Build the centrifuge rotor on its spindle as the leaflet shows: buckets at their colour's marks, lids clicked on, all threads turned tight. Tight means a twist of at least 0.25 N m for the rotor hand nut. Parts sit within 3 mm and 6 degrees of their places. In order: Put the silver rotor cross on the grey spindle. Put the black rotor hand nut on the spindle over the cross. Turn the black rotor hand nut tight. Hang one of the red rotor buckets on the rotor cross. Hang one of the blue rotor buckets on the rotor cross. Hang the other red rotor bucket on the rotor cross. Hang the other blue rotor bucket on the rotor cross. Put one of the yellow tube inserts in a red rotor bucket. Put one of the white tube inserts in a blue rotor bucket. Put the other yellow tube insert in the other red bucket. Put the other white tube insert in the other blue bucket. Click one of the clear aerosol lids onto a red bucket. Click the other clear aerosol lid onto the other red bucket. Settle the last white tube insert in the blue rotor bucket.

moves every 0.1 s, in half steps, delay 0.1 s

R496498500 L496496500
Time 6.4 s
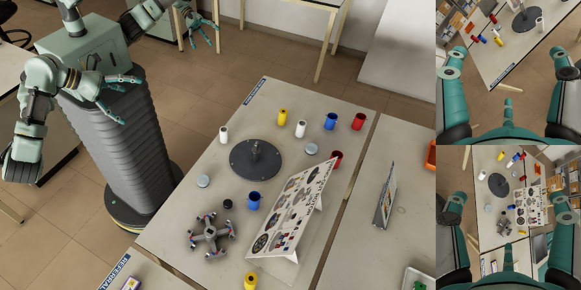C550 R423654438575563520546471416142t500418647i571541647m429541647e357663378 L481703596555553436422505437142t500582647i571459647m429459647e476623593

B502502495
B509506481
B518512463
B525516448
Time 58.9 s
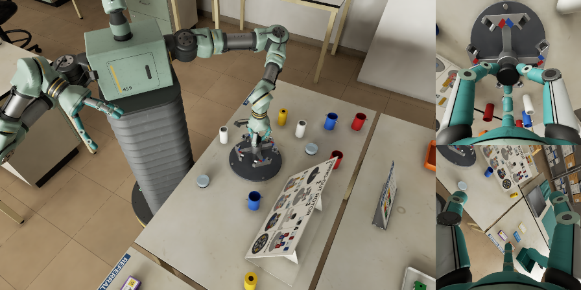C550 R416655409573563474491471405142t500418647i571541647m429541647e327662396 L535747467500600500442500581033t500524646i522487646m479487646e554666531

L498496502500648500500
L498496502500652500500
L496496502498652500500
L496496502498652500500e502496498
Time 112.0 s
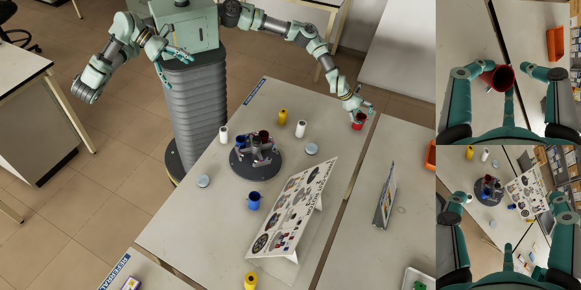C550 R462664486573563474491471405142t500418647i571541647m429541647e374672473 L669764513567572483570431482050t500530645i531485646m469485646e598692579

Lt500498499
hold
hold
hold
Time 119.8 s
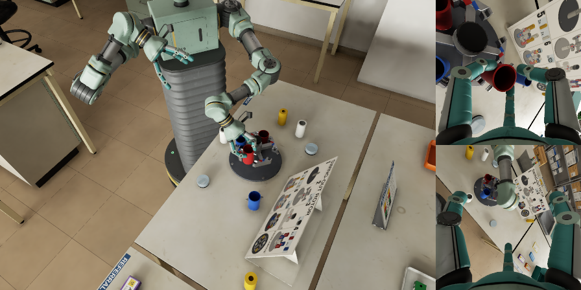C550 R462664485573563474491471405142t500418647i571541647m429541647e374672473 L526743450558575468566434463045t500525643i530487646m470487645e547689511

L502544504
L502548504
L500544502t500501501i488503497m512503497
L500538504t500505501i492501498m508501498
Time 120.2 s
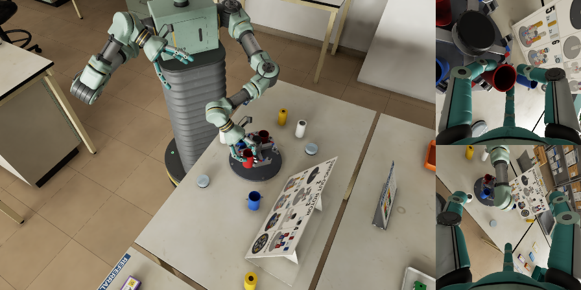C550 R462664485573563474491471405142t500418647i571541647m429541647e374672473 L526751450558575468565434463045t500525643i530487646m470487645e546694512

L502530502t500513502i501496500m499496500
L502520502t500517503i507492501m493492501
L502510500i508491501m492491501
L502502500t500507501
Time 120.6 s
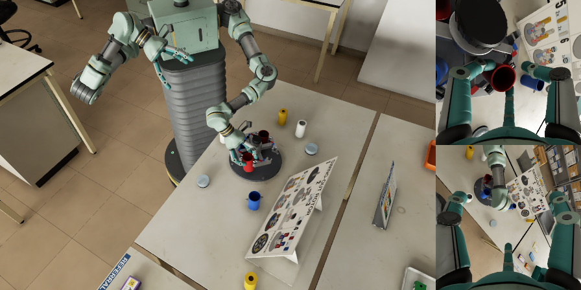C550 R462664485573563474491471405142t500418647i571541647m429541647e374672473 L526757449558575468565434463062t500540646i534482646m466482646e544698513

L502498500m497497500
L504494500i505494501
L504492500
Li505494500
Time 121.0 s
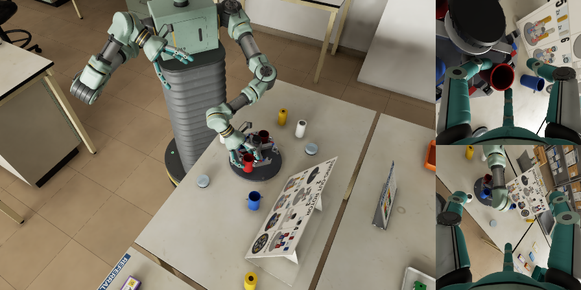C550 R462664485573563474491471405142t500418647i571541647m429541647e374672473 L526757449558575468565434463071t500544647i537479647m461478646e544698513

hold
L502496504m501500500
hold
Li502498500
hold
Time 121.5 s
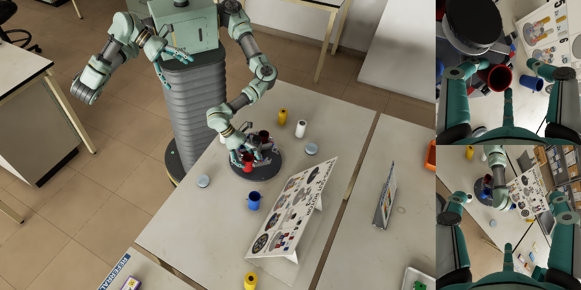C550 R462664485573563474491471405142t500418647i571541647m429541647e374672473 L527756449558575468566434463073t500544647i539477646m462478646e545697513

L500492504
L497480506
L491458509i501499500
L485428513i499501500
L482406514i498502500
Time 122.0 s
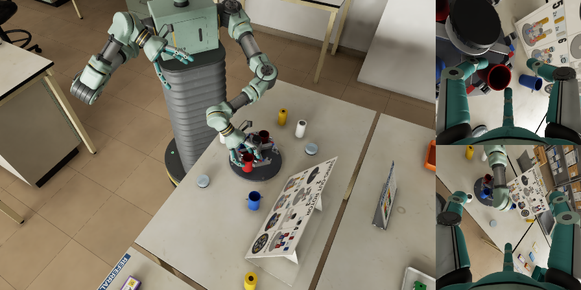C550 R462664485573563474491471405142t500418647i571541647m429541647e374672473 L526754449558575468566434463074t500544647i540476646m462478646e545696513

L482392514i498502500
L485398513
L487410511
L491432509
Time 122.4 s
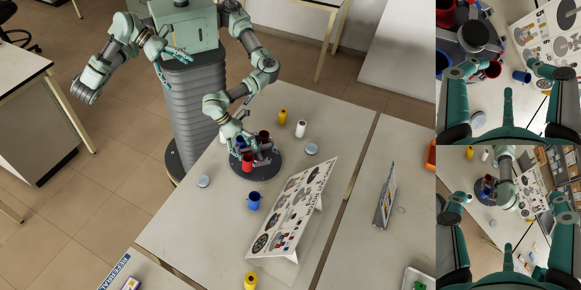C550 R462664485573563474491471405142t500418647i571541647m429541647e374672473 L523739451558575468566434463073t500544647i539477646m462478646e546685510

L493452507
L497472506
hold
hold
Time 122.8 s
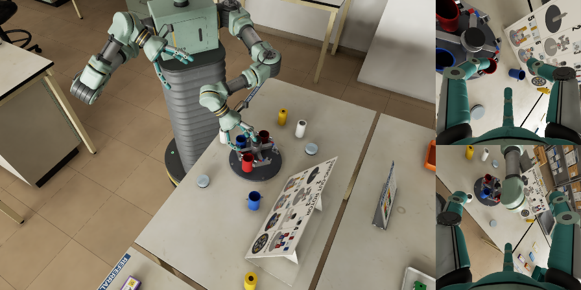C550 R462664485573563474491471405142t500418647i571541647m429541647e374672473 L522729452558575468566434463072t500544647i539477647m462478646e546677509

L500496504
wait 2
B500500501
B502497508
B505491522
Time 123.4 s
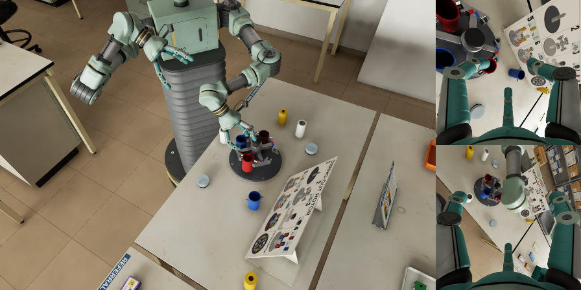C550 R462664485573563474492471405142t500418647i571541647m429541647e375672472 L522729452558575468566434463072t500544647i539477647m462478646e546677509

B508485538
B511480551
B513476561
B515473568
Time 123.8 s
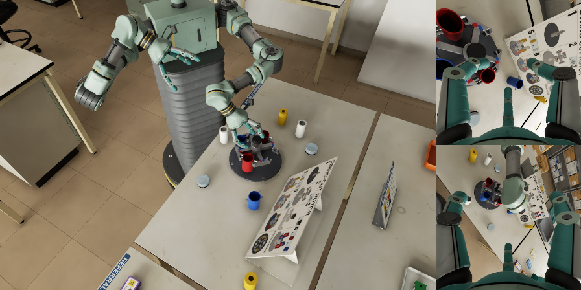C550 R469664481576563484503471404142t500418647i571541647m429541647e386672454 L533729455561575476570434472072t500544647i539477647m462478646e550677516

B516472571
L502496504 B516473570
B515475565
B513478557
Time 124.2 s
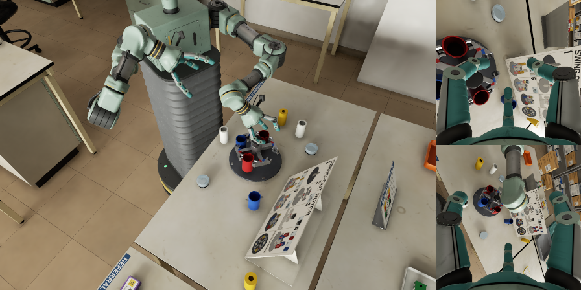C550 R480664475578563498521471406142t500418647i571541647m429541647e401672437 L547729462565575488574434485072t500544647i539477647m462478646e553677524

B510483545
B507488531
B503494516
B500496509
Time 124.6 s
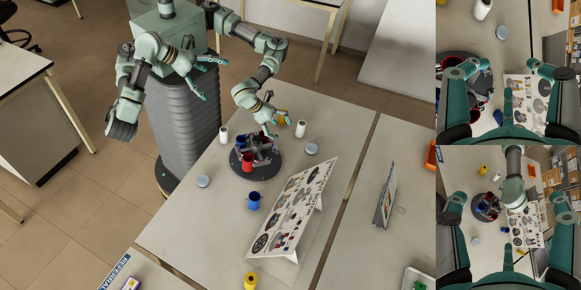C550 R490664473577563509534471411142t500418647i571541647m429541647e418671423 L559729469566575497575434496072t500544647i539477647m462478646e555676532

B500493516
B500486532
B501479548
B502473559
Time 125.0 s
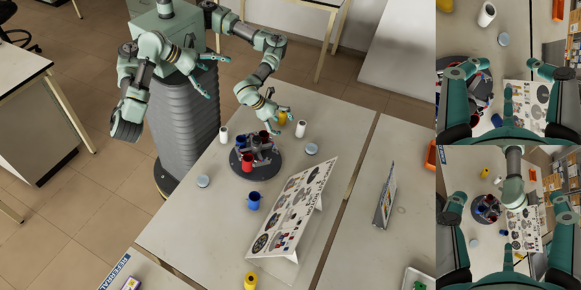C550 R492664475577563513539471413142t500418647i571541647m429541647e422671420 L561729474566575500575434500072t500544647i539477647m462478646e554676535

B502470567
B502468571
B502468571
B502470568
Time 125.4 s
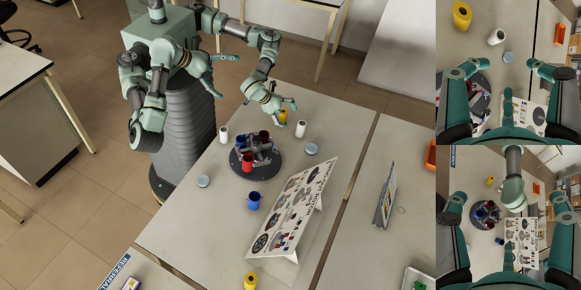C550 R500664475573563528555471421142t500418647i571541647m429541647e441672409 L567729488565575513574434514072t500544647i539477647m462478646e549677548

B502474561
B502478551
B501484537
B500491522
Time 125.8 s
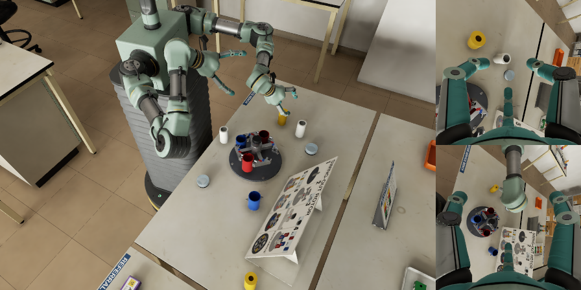C550 R507664479566563541568471433142t500418647i571541647m429541647e462671403 L571729504561575525570434527072t500544647i539477647m462478646e542677559

hold
hold
hold
hold
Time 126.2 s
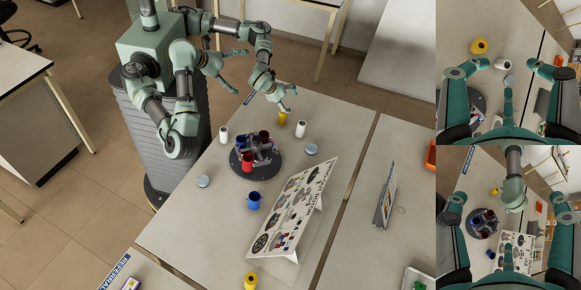C550 R508664480565563543571471436142t500418647i571541647m429541647e466671403 L571729508560575527569434530072t500544647i539477647m462478646e540677562

hold
R501510488502502502500t500502500i498499500m502499500 L500498516500502498500
R505524474506502505500t500511500i491495500m509495500 L502496540500506498500
R511552449515508512500t500512500i490494500m510494500 L510496583503512494500
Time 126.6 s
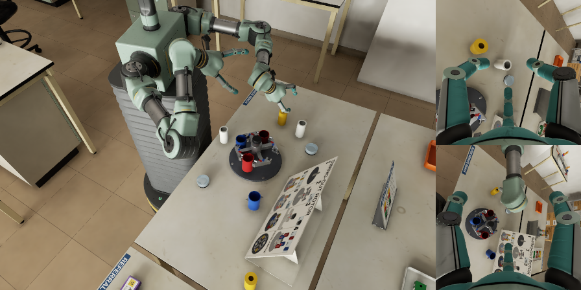C550 R509665479565563543571472435142t500420647i569540647m431540647e464674401 L572729508561575527569434530072t500544647i539477647m462478646e541677564

R518574423524512518500t500510499i491495499m509495499 L514494620503522490500
R524594404534520525500t500507499i491495499m509495499 L517496648503530486500e503538673
R525604392539526532500t500506500i490494500m510494500e377614482 L516496660504538482500
R525608388542534538500t500505500i489494500m511494500e390600493 L518496667504542480500
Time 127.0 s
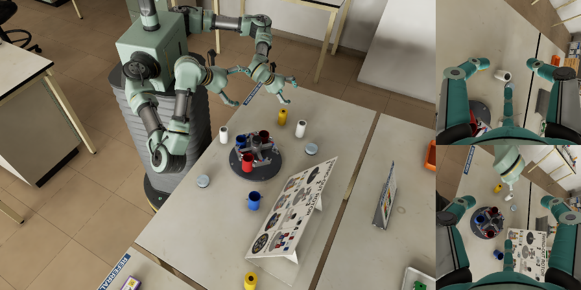C550 R512677466561563548568490427115t500434646i556532646m444532646e446691397 L575729527568571519568430520072t500544647i539478647m462478646e542681590

R525608388546540543500t500506500i489494500m511494500 L518496667504542478500
R525604394546546543500t500507500i490494500m510494500 L518496665502540480500
R522598400546552543500t500508500i490494500m510494500 L519494657502538480500
R519590409544558541500t500509500i490494500m510494500 L517492636502532484500
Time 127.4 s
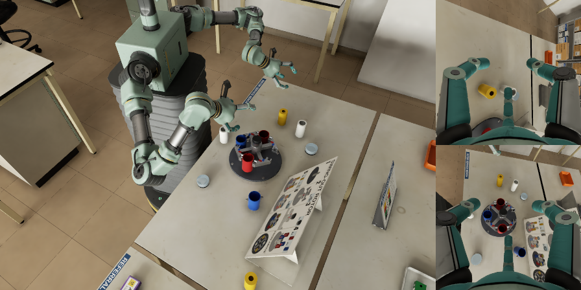C550 R516693450557563552552521417093t500440646i545526646m455526646e434701397 L578729550577564505564423505072t500544647i538478647m462478646e535685617

R516584415542562538500t500509500i496497500m504497500 L513492610501524488500
R516578419539566536500t500509500i496498500m504498500e468546519 L509494575501514492500
R516576421539568532500t500511500 L505496549500508496500
R515572425537570530500t500508499i487493497m513493497
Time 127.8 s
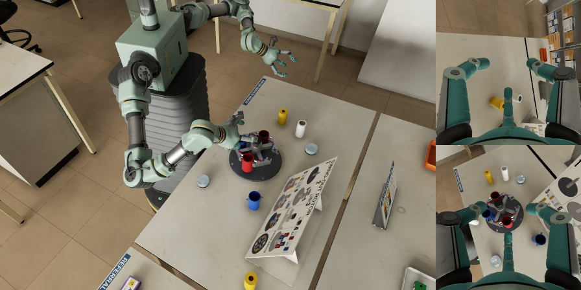C550 R519708435560564548514550415073t500451646i537521647m463521647e425709399 L581728570581558494558418496072t500544647i538478647m462478646e521683642

R515572427538572526500t500502500i499499500m501499500 L501498510
R515570431536572524500t500506499i494496499m506496499
R513572431536572520500t500501500i505503501m495503501e490556535
R513576431536574518500t500501501
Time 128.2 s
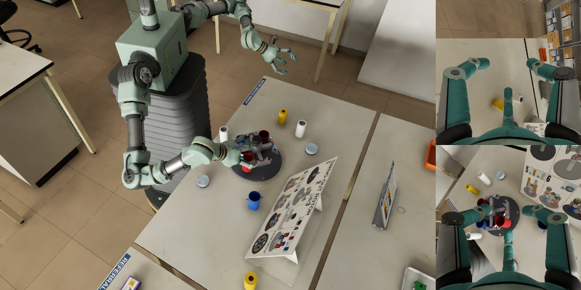C550 R522720422567565536473567431059t500459646i531518646m469518646e421717403 L581728573582557492557418494072t500544647i538478647m462478646e518682645

R513584433537574516500
R512596441537574514500
R511606453533568511500e501574568
R509606471527556507500
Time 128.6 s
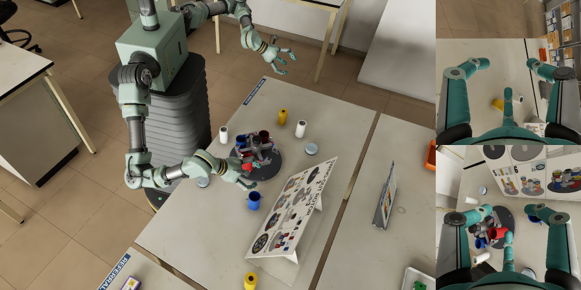C550 R525734410573565521444574464064t500460647i534520646m466520646e420727410 L581728573582557492557418494072t500544647i538478647m462478646e518682645

R507596489520540504500
R506570499510524503500
R506544503
hold
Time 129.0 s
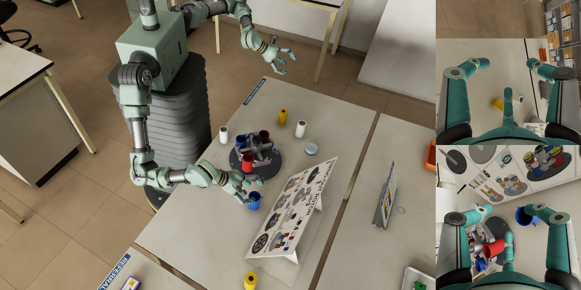C550 R526750406575566510435576491064t500460647i535520646m465520646e420737421 L581728573582557492557418495072t500544647i538478647m462478646e518682645

R500508500
hold
hold
hold
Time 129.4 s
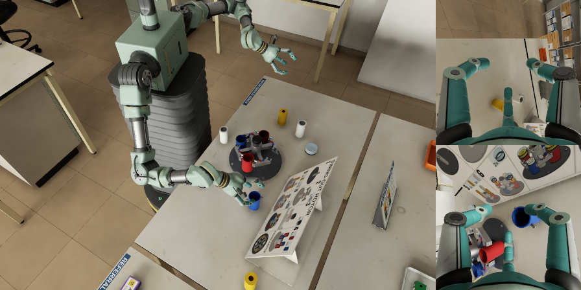C550 R527754406575566509434575492064t500460647i535520646m465520646e420739422 L581728573582557492557418495072t500544647i538478647m462478646e518682645

hold
hold
R498494502
R498492502 L498498500
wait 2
L498498500
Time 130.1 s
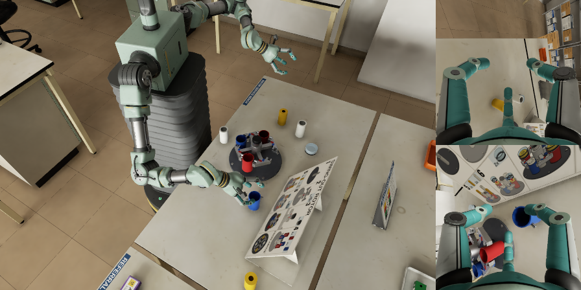C550 R527753407575566509434575492064t500460647i535520646m465520646e420738422 L581728573582557492557418495072t500544647i538478647m462478646e518682645

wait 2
R502504500
R506512501
R512524501500502498500
R516534502
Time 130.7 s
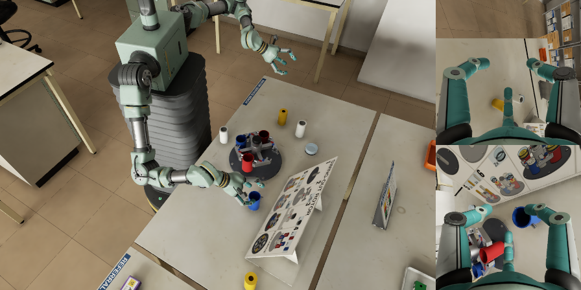C550 R527754406575566509434575492064t500460647i535520646m465520646e421739422 L581728573582557492557418495072t500544647i538478647m462478646e518682645

R512540501
R506538501500502500500
R500530502e508516519
R498520502t500505499i497498500m503498500
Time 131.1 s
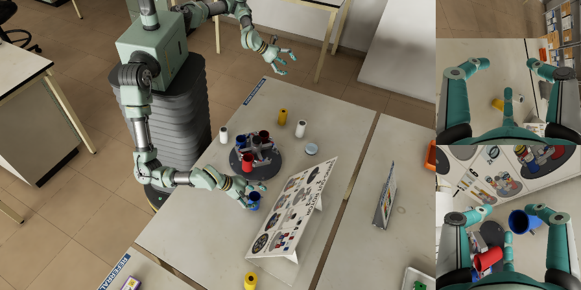C550 R530760407575565508435576493064t500460647i535520646m465520646e422741425 L582728573582557492557418495072t500544647i538478647m462478646e518682645

R498508500t500512499i490494500m510494500
hold
Rt500501499i497498499m503498499
Rt500501499i493497497m507497497
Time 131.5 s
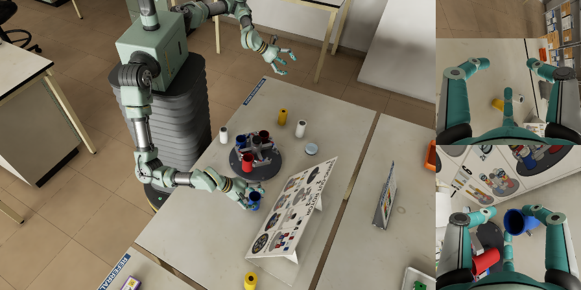C550 R530763407575566508435575493051t500470646i531517647m469517647e422743427 L581728573582557492557418495072t500544647i538478647m462478646e518682645

Rt500505497i488494495m512494495
Rt500507498i487494496m513494496
R498494502
Rt500501500
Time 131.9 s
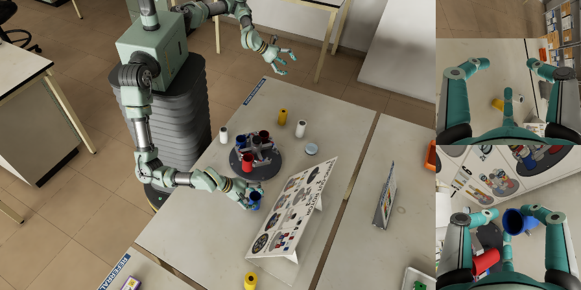C550 R530763406575566508435575493046t500474644i530514646m470514646e422742427 L582728573582557492557418495072t500544647i538478647m462478646e518682645

hold
hold
hold
R498484500
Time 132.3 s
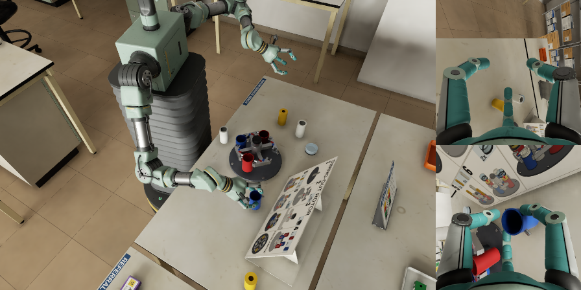C550 R530763407575566508435575493045t500475644i530513646m470513646e422742427 L582728573582557492557418495072t500544647i538478647m462478646e518682645

R498466500
R498432500500494500500
R498404500500486500500
R498382500500476500500
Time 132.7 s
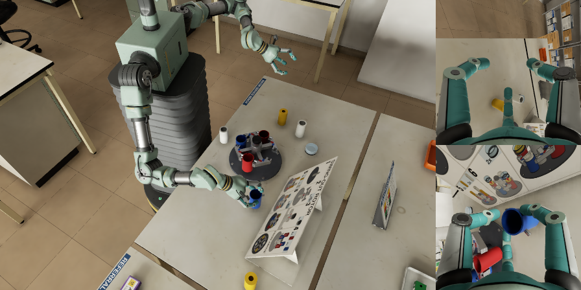C550 R530758407575566508435575493045t500475644i530513646m470513646e423741425 L582728573582557492557418495072t500544647i538478647m462478646e518682645

R500372502500468500500e531426427
R506374517500462502500e543424432
R514382538500460502500e556426445
R526410565500456502500e564442464
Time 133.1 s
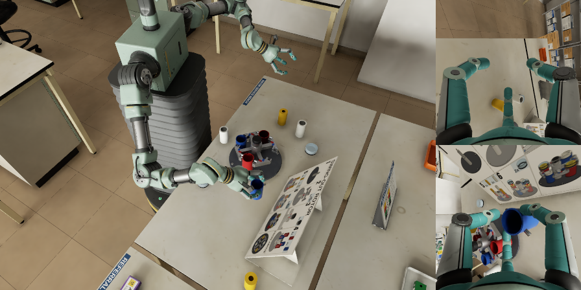C550 R531739407573566520437575482045t500475644i530513646m470513646e426730413 L581728573582557492557418495072t500544647i538478647m462478646e518682645

R536438586500456500500
R542468599500454500500
R546484607500454500500
R545492611500454500500
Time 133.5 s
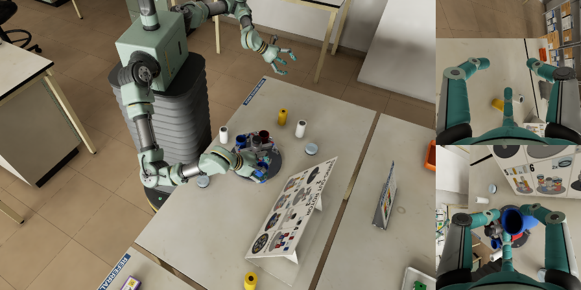C550 R536727420565567537442575467045t500475644i530513646m470513646e437722409 L582728573582557492557418495072t500544647i538478647m462478646e518682645

R547496613500456500500e588488527
R547496615500456500500e593490533
R549498617500458500500e595490540
R547508613498462500500e588492545
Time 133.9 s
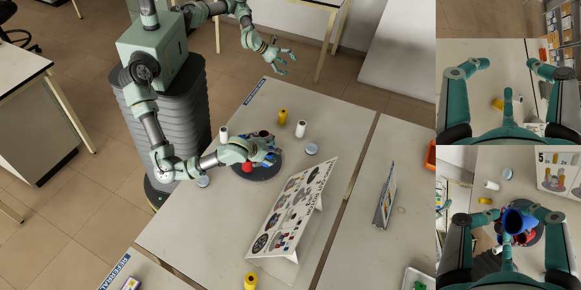C550 R544727439553567552452574453045t500475644i530513646m470513646e450719412 L582728573582557492557418495072t500544647i538478647m462478646e518682645

R542522603498468500500
R529540571500476500500
R514552538500484500500
R503548512
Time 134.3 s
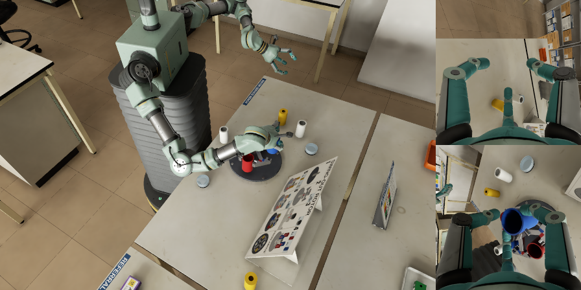C550 R552731457540567562463574444045t500475644i530513646m470513646e463720420 L582728573582557492557418495072t500544647i538478647m462478646e518682645

R498534502
R496518500
hold
hold
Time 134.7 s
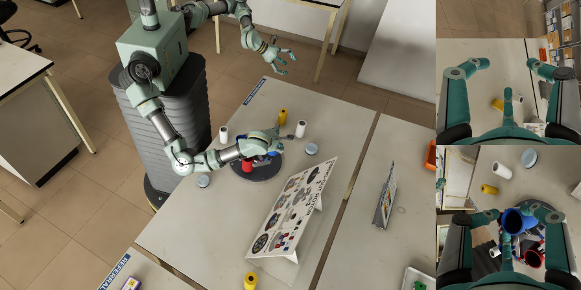C550 R552737458539567563464574443045t500475644i530513646m470513646e462721421 L581728573582557492557418495072t500544647i538478647m462478646e518682645

R498496500
hold
hold
hold
